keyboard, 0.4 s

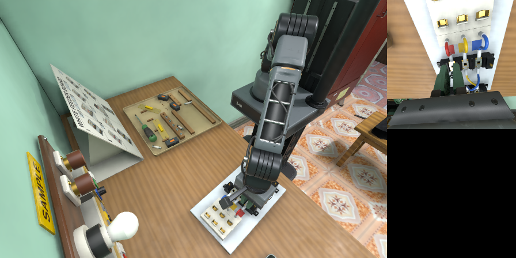R 166 611 295, 0 100 0, -68 0 74, 10. Base. Camera 1484, 0 72 70, 100 0 0

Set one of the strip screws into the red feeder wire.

> f9 w1 x3
